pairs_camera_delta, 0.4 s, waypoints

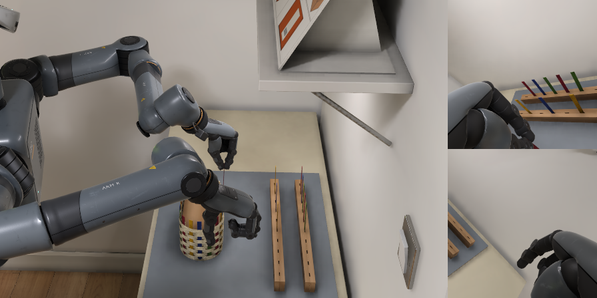R 18 166 1276, 0 84 54, 99 -9 14, 45, tips 17 5 123, 27 88 125, 6 44 74, -13 40 67. L -1 35 1626, 5 84 53, -80 35 -48, 0, tips 16 -41 123, 24 -51 124, 6 -45 63, -14 -42 57. Base. Camera 1134, 0 -84 -54

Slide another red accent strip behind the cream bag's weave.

R: position x=+0 y=+0 z=+0 grip=-1 thumb thumb_x=+0 thumb_y=+0 thumb_z=+0 index index_x=+0 index_y=+0 index_z=+0 middle middle_x=+0 middle_y=+0 middle_z=+0 ring ring_x=+0 ring_y=+0 ring_z=+0 | L: position x=-2 y=+34 z=+23 thumb thumb_x=+3 thumb_y=-9 thumb_z=-3 index index_x=-1 index_y=+10 index_z=-4 middle middle_x=+0 middle_y=+0 middle_z=+0 ring ring_x=+0 ring_y=+0 ring_z=+0 | base forward=+0 left=+0 turn_left=+0.0
